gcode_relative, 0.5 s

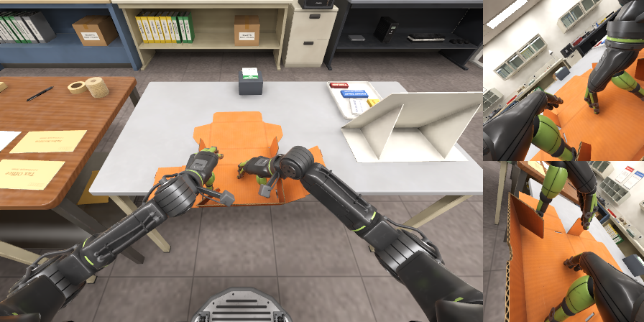R 471 -39 794, 3 3 -100, 64 76 4, 96, tips 15 -13 123, 21 104 125, 4 106 125, -12 107 121, -28 104 102. L 468 82 863, 37 -9 -92, -90 20 -38, 96, tips 14 12 123, 21 -106 124, 4 -106 126, -13 -107 122, -27 -103 103. Base. Head 0 50. Camera 96 0 1364, 64 0 -77, 0 -100 0

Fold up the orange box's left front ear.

T1 G91 G1 X0.0 Y0.0 Z0.0 A0.0 B0.0 C0.0 S87.9
T1 M100 (middle) -1.1 0.0 -0.9
T2 G91 G1 X-14.1 Y-10.9 Z-4.2 A0.0 B0.0 C0.0 S95.9
